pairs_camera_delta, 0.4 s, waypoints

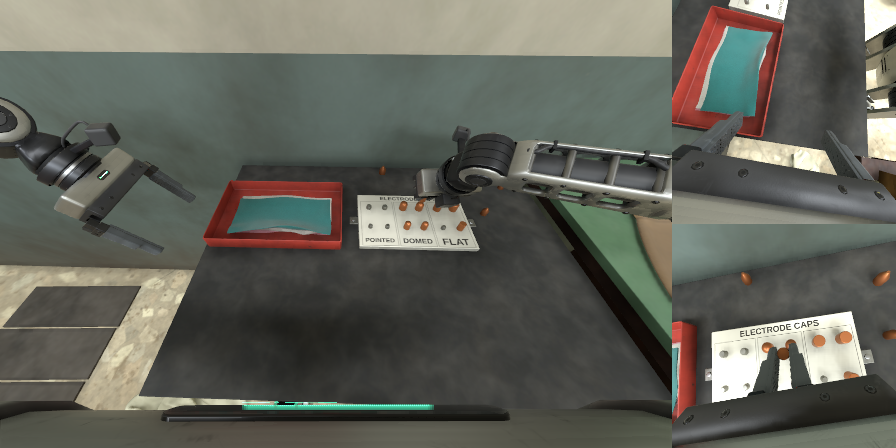R 212 -68 533, -2 11 99, 100 -4 3, 15. L -296 -7 403, 57 53 63, -6 79 -61, 109. Base. Head 0 52. Camera 459, 0 -61 -79

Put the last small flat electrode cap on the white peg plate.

R: position x=+52 y=+43 z=-21 rotation rx=-0.2 ry=+2.3 rz=+3.2 grip=-15 | L: position x=+0 y=+0 z=+0 | head pan=-0.1 tilt=-0.1
